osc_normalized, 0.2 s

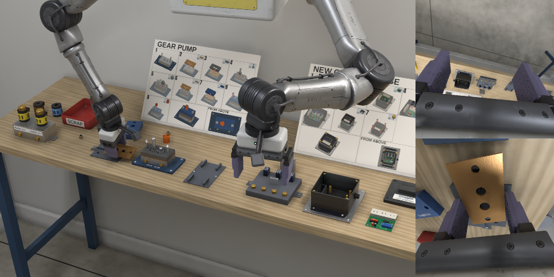R 25 -409 39, -22 -6 -97, 98 -3 -22, 56. L 585 258 414, 0 0 -100, 0 -100 0, 94. Base. Camera 1737 584 1206, -80 -31 -51, -34 94 -4

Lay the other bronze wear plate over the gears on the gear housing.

[0.000, 0.055, 0.236, -0.002, -0.028, -0.012, 0.03, 0.000, 0.000, 0.000, 0.000, 0.000, 0.000, -1.00, 0.000, 0.000, 0.000]
